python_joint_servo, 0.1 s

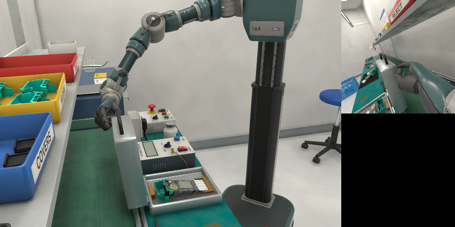R joints 75 42 -127 46 -128 -45 -74, 702 -253 196, 21 84 -50, 97 -11 23, 0, tips 33 78 94, 29 110 121, 5 40 64, -10 37 59, -22 37 54. Torso joints 793. Camera 1341 334 568, -79 -50 -36, -52 85 -3
arm.servo_j([1.300, 0.729, -2.215, 0.795, -2.237, -0.777, -1.294])
arm.gripper.move(0.000)
arm.move_thumb(0.033, 0.078, 0.094)
arm.move_index(0.029, 0.110, 0.121)
arm.move_middle(0.005, 0.040, 0.064)
arm.move_ring(-0.010, 0.037, 0.059)
arm.move_little(-0.022, 0.037, 0.054)
torso.move(0.793)

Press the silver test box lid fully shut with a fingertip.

arm.servo_j([1.300, 0.729, -2.214, 0.798, -2.236, -0.776, -1.296])
